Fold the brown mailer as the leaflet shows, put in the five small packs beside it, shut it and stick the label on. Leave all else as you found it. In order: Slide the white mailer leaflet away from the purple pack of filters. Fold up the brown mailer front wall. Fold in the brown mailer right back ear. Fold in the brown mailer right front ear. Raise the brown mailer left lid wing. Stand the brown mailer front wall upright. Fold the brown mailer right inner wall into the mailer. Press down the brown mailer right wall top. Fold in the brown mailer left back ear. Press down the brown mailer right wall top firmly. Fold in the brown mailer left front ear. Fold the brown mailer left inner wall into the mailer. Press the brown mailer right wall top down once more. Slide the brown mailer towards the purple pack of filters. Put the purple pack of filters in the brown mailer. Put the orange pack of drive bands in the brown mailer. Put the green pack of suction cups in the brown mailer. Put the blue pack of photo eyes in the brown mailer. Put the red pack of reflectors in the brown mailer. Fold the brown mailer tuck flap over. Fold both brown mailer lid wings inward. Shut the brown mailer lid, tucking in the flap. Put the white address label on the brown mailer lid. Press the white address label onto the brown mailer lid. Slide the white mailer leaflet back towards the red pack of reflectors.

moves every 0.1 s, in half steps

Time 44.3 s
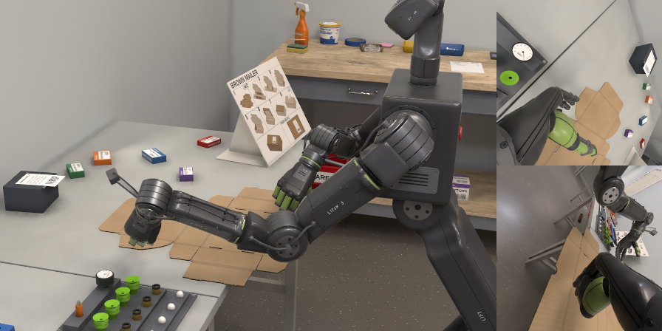C522 R528705674468594513458498409000t521544580i517548625m506544574r490540566l478539560e584684754 L442686633513521597552416511096t515508624i520398626m504397625r488399623l472404606e521680596

Lt500504499m500497500r500494499l501493496
Ll500496498
Rt500500510i499510503m500500506r500499501 Ll499497498
Rt498490531i500524504m499505524r500498515l501498506 Ll499498499
Rt495465542i501544502m498529544r498512540l500502529
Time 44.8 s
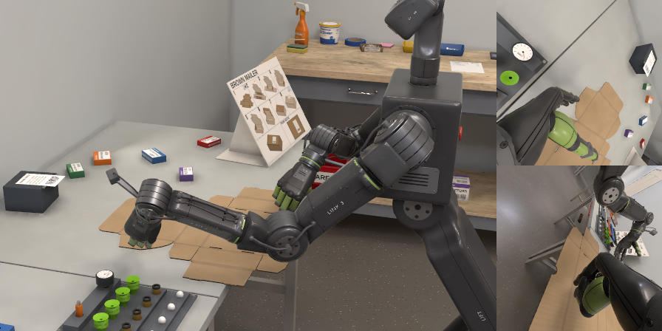C522 R528705674468594513458498409000t521543593i517557627m505544583r490539570l478538561e584684754 L442686633513521597552416511096t515512623i521399626m504394625r488393622l472396602e521680596

Rt495447531i503544499m499553543r497550553l497528547
Rt497459514i503535496m501549526r496565538l492557537 Ll500501501
Rt499476500i503520496m499532507r499553513l494560513 Ll500500501
Rt499490498m499517500r501520499l499536497
Rr501508498l501516494
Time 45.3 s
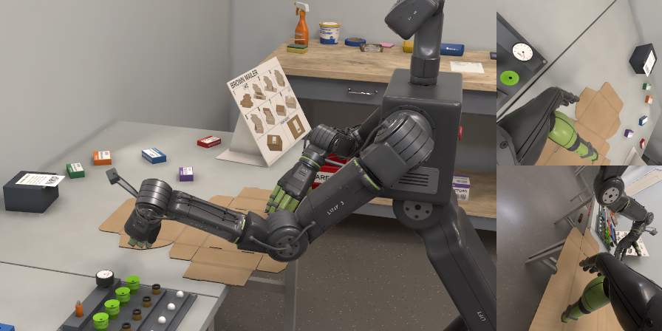C522 R528705674468594513458498409096t516490624i521604625m504601626r487603622l471598606e584684754 L442686633513521597552416511096t515512623i521399626m504394625r488393622l472397603e521680596

Rl501506497
Rl500504498
R502502499 Ll500498499
R502526499
R504550499
